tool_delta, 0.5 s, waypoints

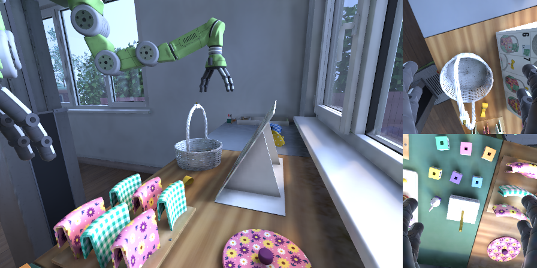R -249 80 180, 0 100 1, 14 -1 99, 126, tips 18 -74 147, 18 74 147, -18 74 147, -18 -74 147. L 68 8 901, 1 100 0, 79 0 -61, 126, tips 18 74 147, 18 -74 147, -18 -74 147, -18 74 147. Base. Camera 328, -1 24 97, 100 4 0

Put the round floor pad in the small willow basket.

R496506500501501500500 L507501504500499500500 B579597551
